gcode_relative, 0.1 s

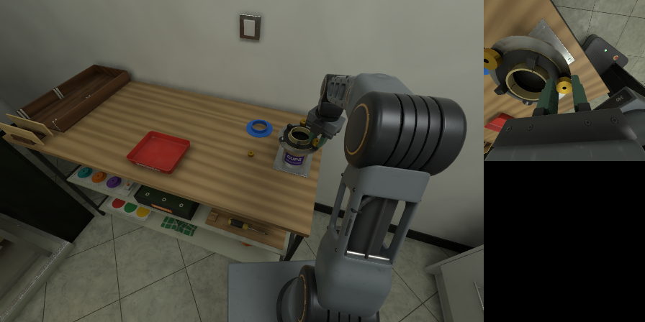R 517 -105 165, 1 -1 -100, -76 -65 -1, 25. Base. Head -2 50. Camera 17 164 661, 64 -2 -77, -4 -100 0

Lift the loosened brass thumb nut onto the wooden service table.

G91 G1 X0.0 Y0.0 Z0.0 A-0.2 B0.0 C6.8 S15.4
